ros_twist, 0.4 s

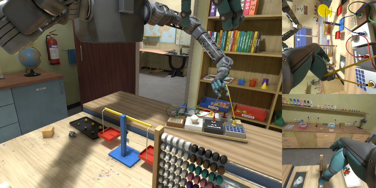R 615 -206 565, 10 44 -89, 98 -19 1, 96, tips 15 -12 123, 21 106 124, 4 106 125, -13 107 122. L 436 406 227, 66 -29 -69, 35 93 -6, 27, tips 15 -17 124, 15 -75 125, 7 -43 74, -10 -40 66. Base. Camera 801 -549 539, -69 64 -33, 68 74 2

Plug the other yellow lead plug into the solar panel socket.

right_twist: {linear: {x: 0.000, y: 0.000, z: 0.000}, angular: {x: 0.00, y: 0.00, z: 0.00}}
right_gripper: {position: 0.096}
right_thumb: {thumb_x: 0.000, thumb_y: 0.000, thumb_z: 0.000}
right_index: {index_x: 0.000, index_y: 0.000, index_z: 0.000}
right_middle: {middle_x: 0.000, middle_y: 0.000, middle_z: 0.000}
right_ring: {ring_x: 0.000, ring_y: 0.000, ring_z: 0.000}
left_twist: {linear: {x: 0.004, y: -0.009, z: 0.001}, angular: {x: 0.00, y: 0.00, z: 0.00}}
left_gripper: {position: 0.011}
left_thumb: {thumb_x: 0.000, thumb_y: 0.000, thumb_z: 0.000}
left_index: {index_x: 0.000, index_y: 0.000, index_z: 0.000}
left_middle: {middle_x: 0.000, middle_y: 0.000, middle_z: 0.000}
left_ring: {ring_x: 0.000, ring_y: 0.000, ring_z: 0.000}
cmd_vel: {linear: {x: 0.000, y: 0.000}, angular: {z: 0.000}}
